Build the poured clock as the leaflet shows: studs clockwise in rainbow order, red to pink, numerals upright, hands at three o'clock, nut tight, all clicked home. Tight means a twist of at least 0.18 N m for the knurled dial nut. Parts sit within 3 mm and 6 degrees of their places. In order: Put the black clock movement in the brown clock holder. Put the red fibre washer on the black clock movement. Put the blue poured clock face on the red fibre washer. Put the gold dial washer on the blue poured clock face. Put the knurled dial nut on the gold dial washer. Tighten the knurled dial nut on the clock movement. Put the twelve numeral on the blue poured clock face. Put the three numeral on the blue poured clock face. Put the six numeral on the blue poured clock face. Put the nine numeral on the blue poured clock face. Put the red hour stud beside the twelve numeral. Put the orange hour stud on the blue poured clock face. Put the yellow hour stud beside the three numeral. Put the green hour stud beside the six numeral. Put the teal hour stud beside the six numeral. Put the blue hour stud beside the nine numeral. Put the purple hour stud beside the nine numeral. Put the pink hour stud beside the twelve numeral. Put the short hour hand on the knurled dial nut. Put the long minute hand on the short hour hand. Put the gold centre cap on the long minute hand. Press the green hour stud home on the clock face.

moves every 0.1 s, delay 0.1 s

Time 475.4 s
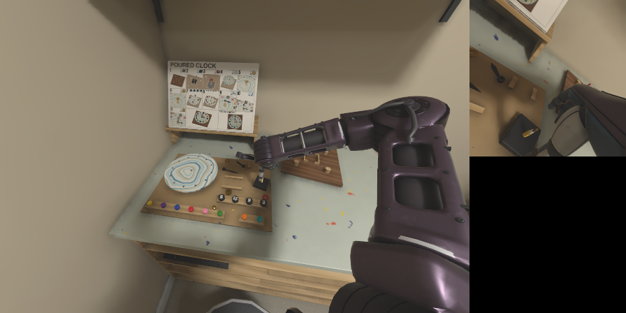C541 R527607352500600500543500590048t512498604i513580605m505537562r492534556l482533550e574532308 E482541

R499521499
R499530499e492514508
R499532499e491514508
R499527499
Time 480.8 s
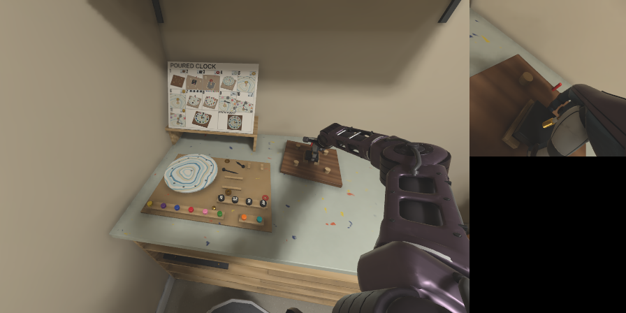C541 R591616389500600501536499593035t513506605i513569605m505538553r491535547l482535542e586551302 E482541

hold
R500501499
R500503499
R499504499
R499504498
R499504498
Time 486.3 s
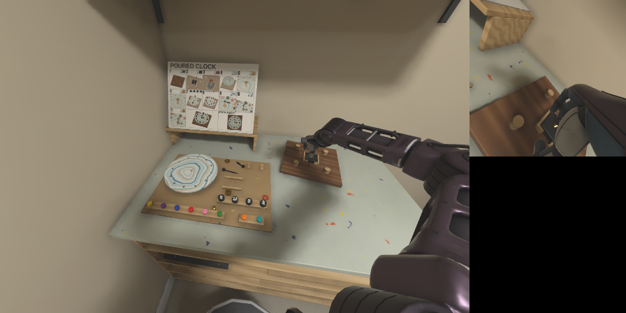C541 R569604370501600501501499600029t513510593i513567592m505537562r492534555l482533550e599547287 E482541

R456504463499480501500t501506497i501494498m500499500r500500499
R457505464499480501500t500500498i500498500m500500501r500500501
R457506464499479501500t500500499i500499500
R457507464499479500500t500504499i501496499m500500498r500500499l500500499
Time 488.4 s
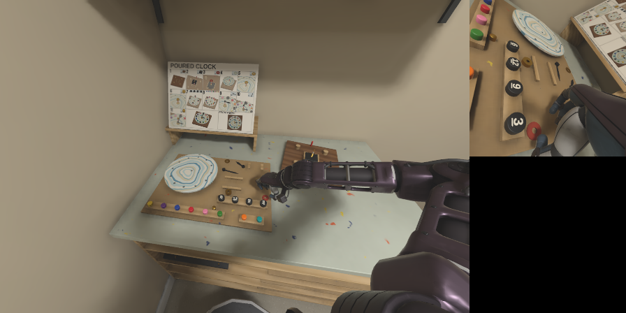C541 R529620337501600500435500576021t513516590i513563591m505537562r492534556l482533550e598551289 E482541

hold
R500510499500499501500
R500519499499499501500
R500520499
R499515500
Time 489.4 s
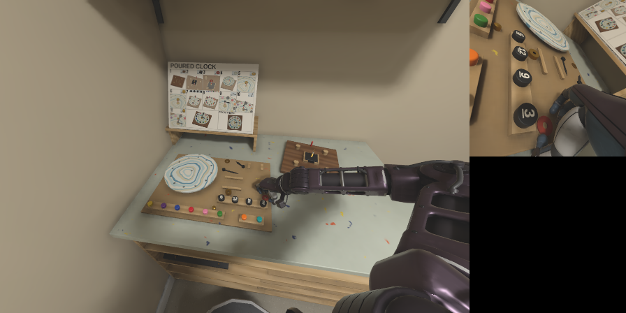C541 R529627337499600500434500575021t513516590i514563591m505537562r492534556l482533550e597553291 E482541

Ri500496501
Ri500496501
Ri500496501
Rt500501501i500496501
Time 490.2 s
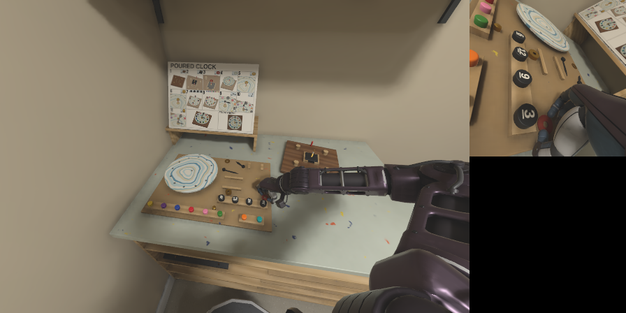C541 R529627337499600500434500575011t514522591i514555592m505537562r492534556l482533550e597553291 E482541

Rt500503498i501496498m500500498r500500498l500500498
Rm500500497l501500498
Rt501504499i501495499r500500497
Rt500505499i501494499m500500497l501500498
hold
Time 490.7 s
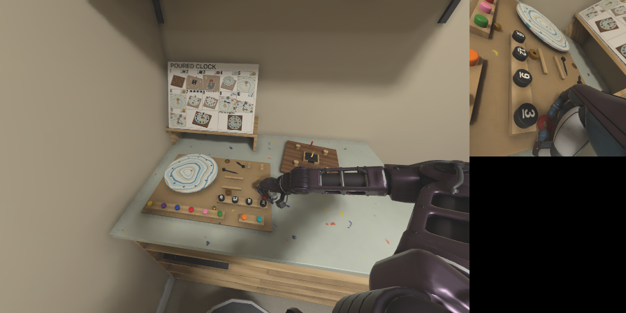C541 R529627337499600500434500575011t515522590i515556591m505537559r492534553l483533548e597553291 E482541

Rm500500497r500500498l500500498
R500502499
hold
R500498499t500505498m500500498r500500498l500501498
R500491499
R502479501500502500500
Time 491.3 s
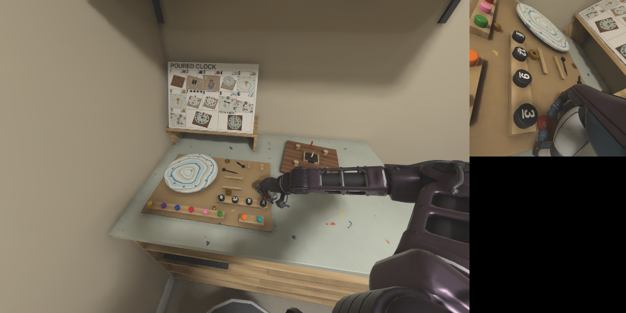C541 R529626337500600500434500575011t514522591i515555592m505537555r492534550l482533545e597553290 E482541

R505467504500505500500i501494497m500501498r500501498l500501498
R512461511500509499500
R522462520500511499500
R531468527500512500500
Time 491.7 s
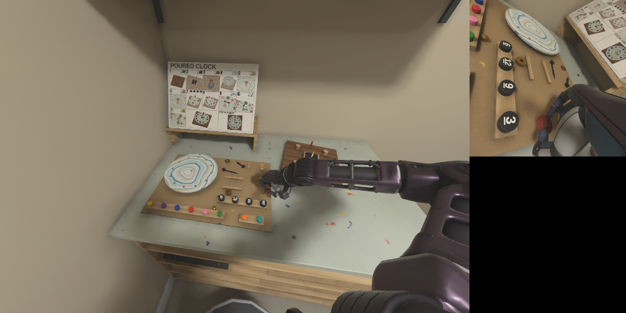C541 R532614340500600500441500580012t514522591i515555592m505538553r492534548l482534543e601550286 E482541

R537477532500512500500r500501499l500501499
R540484534500512500500
R541490535500512499500
R542494535500513499500
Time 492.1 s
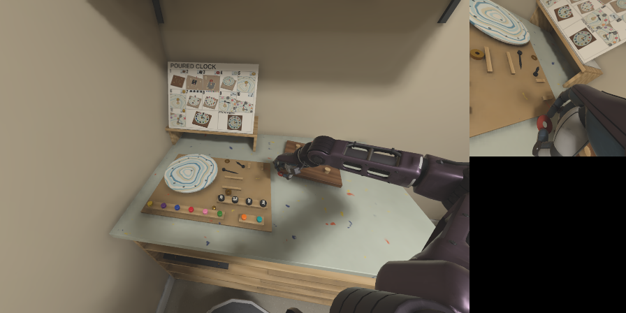C541 R547605352499600499454500589012t515522591i515555592m505538553r492535547l482535542e602549283 E482541

R542497536501513499500
R542499536501512499500
R541499536501512499500
R542499536500512500500
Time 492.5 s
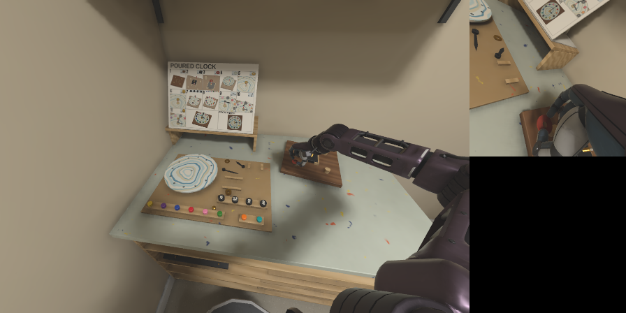C541 R564604367500600499470501595012t515522591i515555592m505538553r492535547l482535542e600549286 E482541

R542500536500513499500e485497520
R542502535501513499500e482496524
R541504535501512499500e478500527
R534506530501510499500e478508525
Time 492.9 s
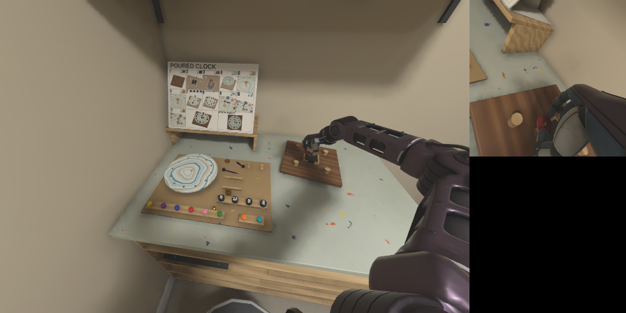C541 R581604381499600499487501599012t515522591i515555592m505538553r492535547l482535542e593548295 E482541

R525510522501508499500e479511521
R514510512501506499500
R506506505
hold
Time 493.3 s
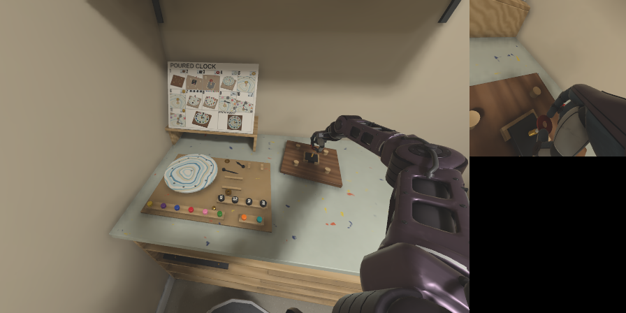C541 R591608389499600499497500600012t515522591i515555592m505538553r492535547l482535542e587551301 E482541

hold
hold
hold
hold
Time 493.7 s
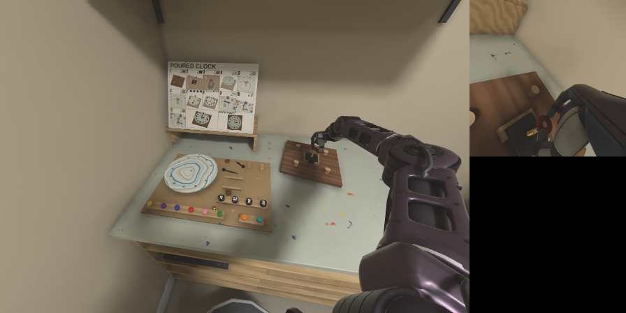C541 R591608389500600500497500600012t515522591i515555592m505538553r492535547l482535542e587551301 E482541

R499499498
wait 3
R499499498
R500500498500500499500
R500503498
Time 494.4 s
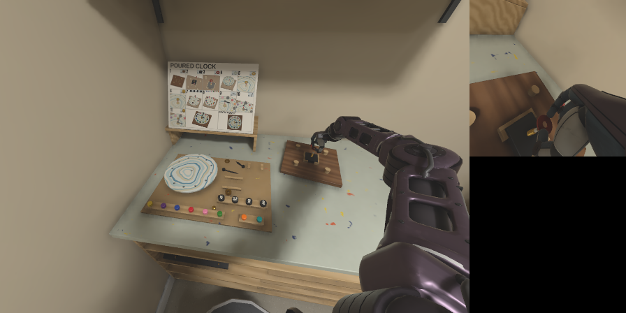C541 R591608389500600500497500600012t515522591i515555592m505538553r492535547l482535542e588551300 E482541

R500507498
R499508498
R499508499
R499508499
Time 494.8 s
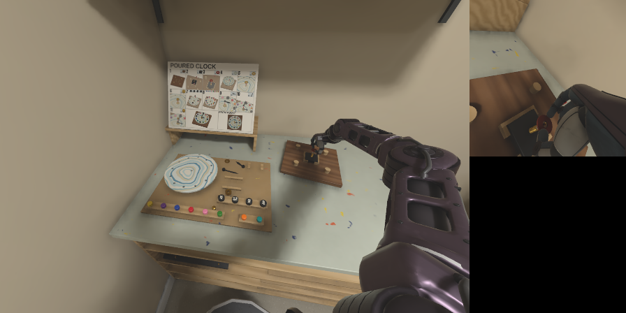C541 R591611389500600500497500600012t515522591i515555592m505538553r492535547l482535542e587552301 E482541

R499508499
hold
R499501499
hold
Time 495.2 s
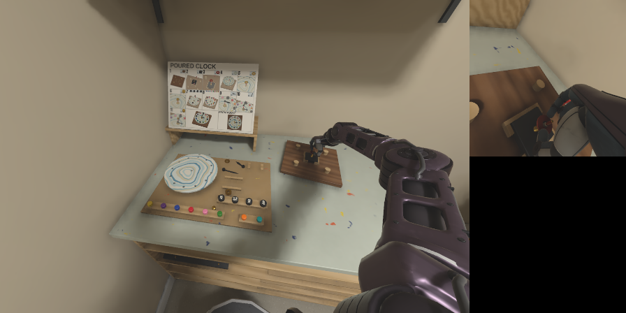C541 R591614389500600500497500600012t515522591i515555592m505538553r492535547l482535542e587554301 E482541

hold
R499500498
R500503498
R500505498
R499505499
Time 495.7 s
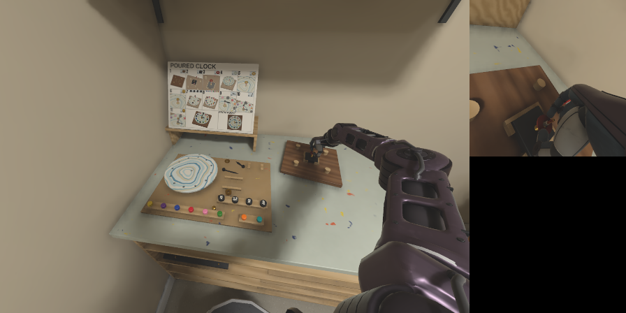C541 R592615389500600500497500600012t515522591i515555592m505538553r492535547l482535542e587554301 E482541

R499504499
R499504499
R499504499
R499504499
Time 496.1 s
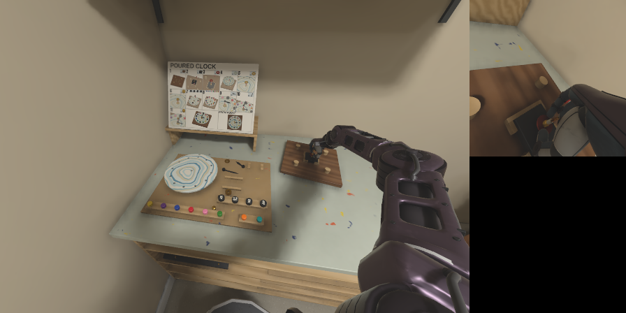C541 R591617389500600500497500600012t515522591i515555592m505538553r492535547l482535542e586555302 E482541

R499504498
R499505498
R499505498
R499504499
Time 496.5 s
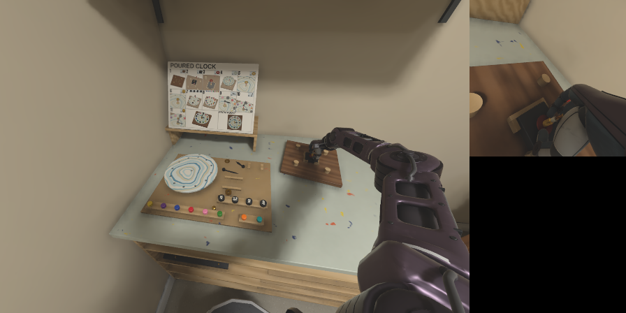C541 R592619389500600500497500600012t515522591i515555592m505538553r492535547l482535542e586557302 E482541

R499502499
R499499499
hold
hold
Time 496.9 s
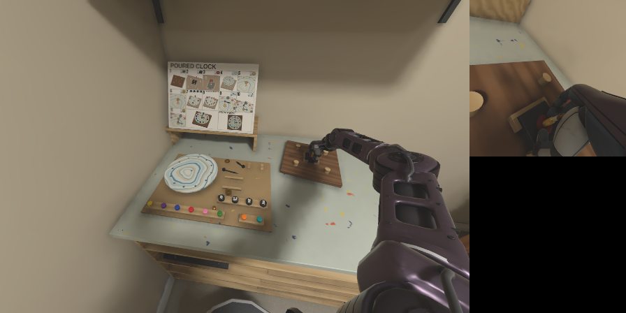C541 R592620389500600500497500600012t515522591i515555592m505538553r492535547l482535542e586557302 E482541

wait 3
Rr499501500
Rt500502500i500497499
Rt500499500i500501500r500499500
Rt500497500i500503500r501499500
Rt500495500i500505500
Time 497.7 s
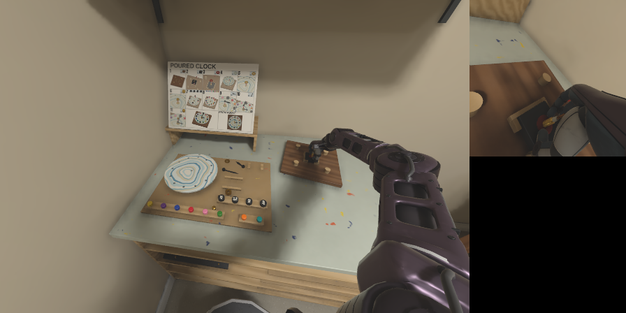C541 R592620389500600500497500600012t515522591i515555591m505538553r491535547l482535542e586557302 E482541

Rt499496500i499505500m500500502r500500501l500500501
hold
hold
Ri500502500r500500501l500499501
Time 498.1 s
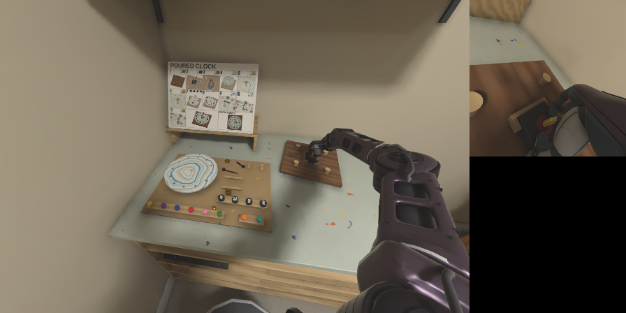C541 R592620389500600500497500600019t514517591i514560591m505538555r492535548l481535543e586557302 E482541

R499493499
R499484499
R499474499i500499500m500499502r500500502l501499502
R499468498i500499500m500499504
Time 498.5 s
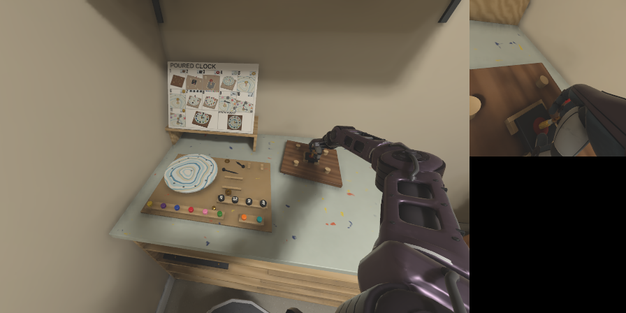C541 R591615389500600500497500600020t514517591i514562591m505537555r492535549l481534544e587554301 E482541

R499470498t500501500m500500505
R499476498m500500505r500500502l500500501
R499485499l500500501
R499492499l500500501
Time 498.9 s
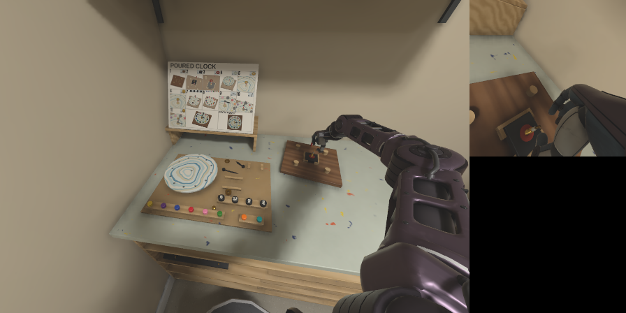C541 R592605389500600500497500600018t514518591i514561591m505537561r492535552l482534546e589550300 E482541

Rm500500501r500500502l500500501
Rl500500501
Rl500500501
Ri500500501r500500501l500500501
Rt500497504i499504506m500500505r500499502
Rt500490511i500513512m499502519r500497513l501498506
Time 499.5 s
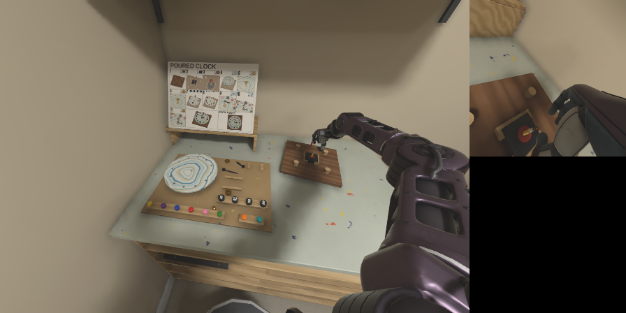C541 R591605389500600500497500600019t514518591i514562593m505537563r492535554l482534548e589550300 E482541

Rt500479513i501523512m498521537r498511537l501500525
Rt500476509i504523507m498548538r497536547l498521541
Rt500481502i504513502m499550524r496558534l493550534
Rt499490499i503505499r499543514l493553515
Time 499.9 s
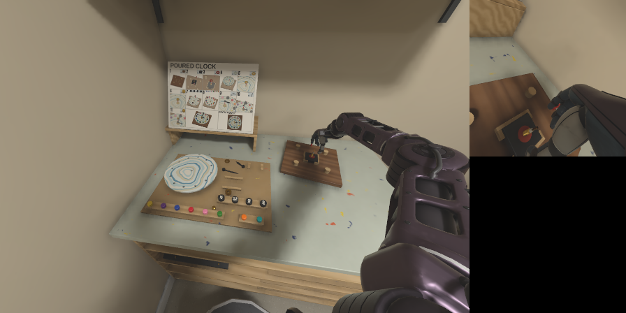C541 R591605389500600500497500600067t514496605i516586605m503565604r490551598l482539582e589550300 E482541

Rt499496499i501502500m500515499r501522500l497534499
Rr501509498l500515494
R497499499t500504501i500497500m500496500r500501499l500502499
R487499498t500509502i500497501m500498500
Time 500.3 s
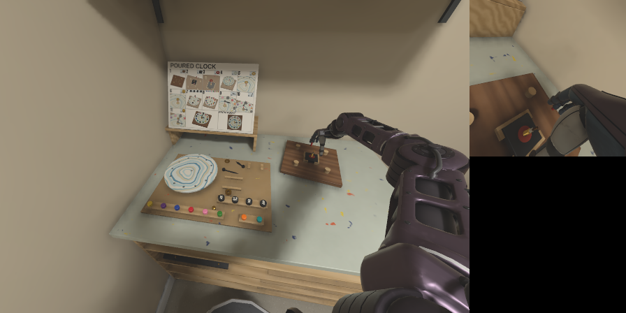C541 R591605389500600500497500600081t513490603i517588604m503589605r490587602l477585587e589550300 E482541

R474499497t500504501i500496501m500495500r500497500l500499501
R459499496501501500500m500498500l500499501
R447499495e497490503
R441499495500501501500
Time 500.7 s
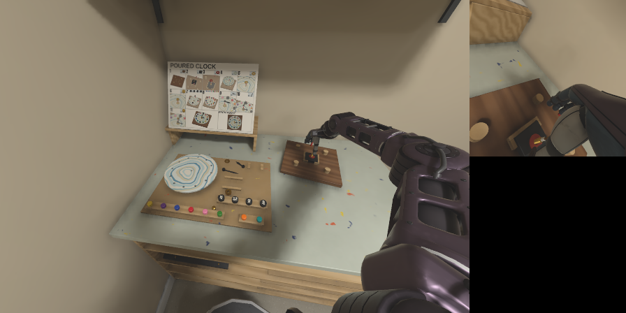C541 R577605388500600501498499600077t513495605i517584606m503585605r489585602l476584588e589548299 E482541

R439499495
R440500495500501500500
R441499496500501500500
R440499495e478492516
